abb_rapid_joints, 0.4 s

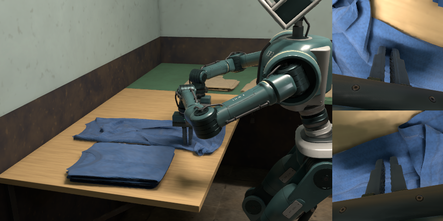R joints 67 41 -80 108 73 -87 -26, 422 -140 828, 0 6 -100, -100 -2 0, 10. L joints 65 30 -78 104 70 -90 -18, 422 80 827, 0 -6 -100, 100 2 0, 9. Torso joints 360. Base. Camera 110 1576 1489, 24 -91 -33, -97 -25 -3
T_ROB_R: MoveAbsJ [66.6,41.0,-79.6,107.8,73.2,-86.9,-26.2], vmax, fine, tool0;
T_ROB_R: g_MoveTo 10.3;
T_ROB_L: MoveAbsJ [65.4,30.4,-78.3,103.7,70.2,-90.4,-18.1], vmax, fine, tool0;
T_ROB_L: g_MoveTo 9.3;
Set_torso [359.6];
Set_base [0.0,0.0,0.0];

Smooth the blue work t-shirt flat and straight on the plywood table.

T_ROB_R: MoveAbsJ [66.3,40.9,-79.9,107.5,72.8,-86.5,-26.4], vmax, fine, tool0;
T_ROB_L: MoveAbsJ [65.0,30.4,-78.6,103.4,69.7,-89.9,-18.3], vmax, fine, tool0;
T_ROB_L: g_MoveTo 9.7;
Set_base [0.1,0.0,0.0];
